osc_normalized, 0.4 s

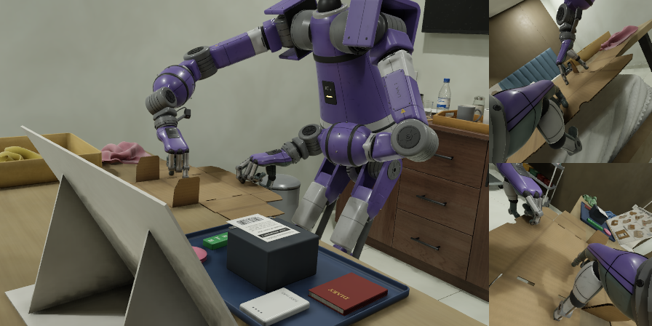R 511 -87 15, 1 1 -100, 12 99 1, 63, tips 15 -7 124, 15 98 126, 6 44 74, -10 40 66. L 345 30 -11, 37 -12 -92, -87 29 -39, 27, tips 16 -18 107, 16 -76 108, 6 -44 74, -10 -40 66. Base. Camera 1156 1148 417, -56 -79 -25, -82 57 4

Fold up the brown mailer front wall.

[0.004, -0.002, -0.001, 0.000, 0.000, 0.000, -0.29, 0.000, 0.000, 0.000, -0.004, 0.001, -0.008, 0.000, 0.000, 0.000, 0.000, 0.000, 0.000, 0.114, -0.002, 0.151, 0.000, 0.000, 0.000, 0.43, 0.000, 0.000, 0.000, 0.000, 0.000, 0.000, 0.000, 0.000, 0.000, 0.000, 0.000, 0.000, 0.000, 0.000, 0.000]
